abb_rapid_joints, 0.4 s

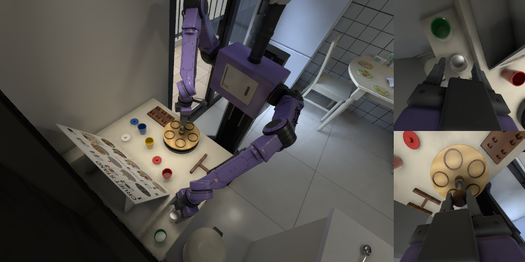R joints 152 6 31 117 -12 -51 93, 413 -86 168, 0 1 -100, -57 -82 -1, 33. L joints 107 16 33 55 -24 -47 2, 718 208 82, 34 -16 -93, -42 -91 0, 65. Torso joints 718. Base. Camera 874 325 885, -51 -35 -79, -69 71 14
T_ROB_R: MoveAbsJ [152.2,5.5,30.6,116.9,-12.2,-51.0,93.2], vmax, fine, tool0;
T_ROB_R: g_MoveTo 33.0;
T_ROB_L: MoveAbsJ [106.6,16.3,32.7,54.6,-24.5,-47.2,1.9], vmax, fine, tool0;
T_ROB_L: g_MoveTo 65.0;
Set_torso [717.7];
Set_base [0.0,0.0,0.0];

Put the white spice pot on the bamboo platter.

T_ROB_R: MoveAbsJ [154.7,1.1,27.9,116.5,-5.0,-49.8,108.3], vmax, fine, tool0;
T_ROB_R: g_MoveTo 0.0;
T_ROB_L: MoveAbsJ [106.5,16.2,32.8,54.3,-24.4,-47.4,1.9], vmax, fine, tool0;
Set_base [-0.1,0.0,0.0];
